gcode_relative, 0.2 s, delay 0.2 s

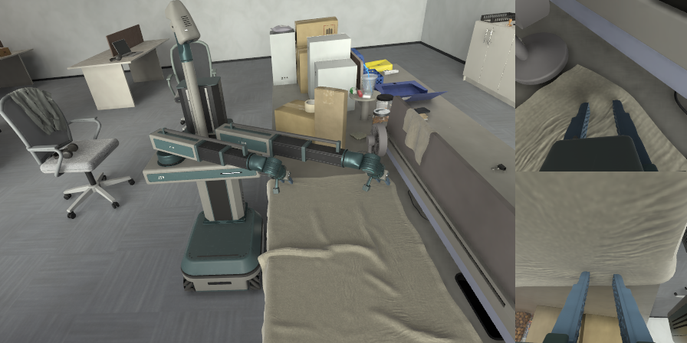R 221 429 17, -63 23 -74, -34 -94 0, 30. L 271 857 18, -52 43 -74, 63 77 1, 31. Camera 1442 432 848, -84 -10 -53, -5 99 -10

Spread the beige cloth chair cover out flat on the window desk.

T1 G91 G1 X3.0 Y-3.8 Z5.5 A0.9 B2.3 C0.0 S31.0
T2 G91 G1 X1.3 Y-0.7 Z4.4 A0.9 B1.3 C-0.5 S30.6
